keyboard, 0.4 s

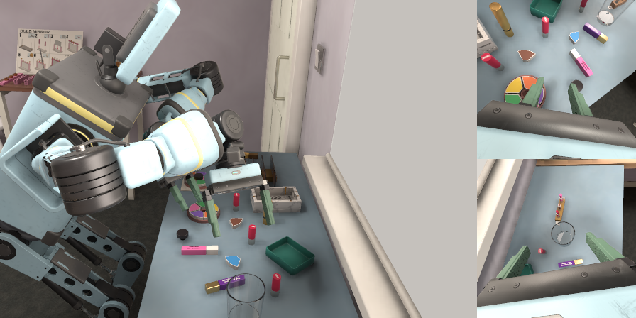R 30 469 644, 25 76 -59, -92 0 -39, 110. L -107 590 910, 50 76 -42, -65 1 -76, 48. Base. Camera 1450, 2 44 90, 100 -4 0

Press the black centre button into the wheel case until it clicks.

L> a11 f7 s38 k1 e16
